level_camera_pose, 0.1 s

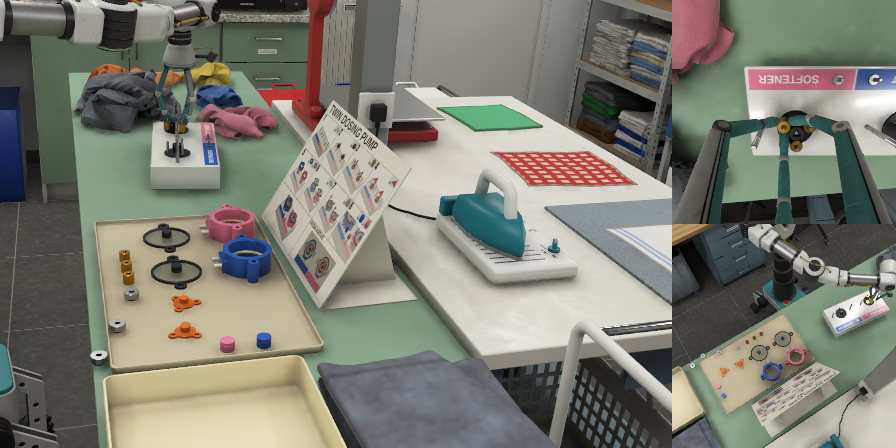R -362 667 2126, 0 100 0, -34 0 -94, 15, tips 0 -14 199, 13 7 199, -12 7 200. Base. Camera 752, 3 40 92, 100 -7 0
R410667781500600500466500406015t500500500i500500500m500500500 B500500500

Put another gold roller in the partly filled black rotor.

R410667781500600500466500406001t500501500i498499500m502499499
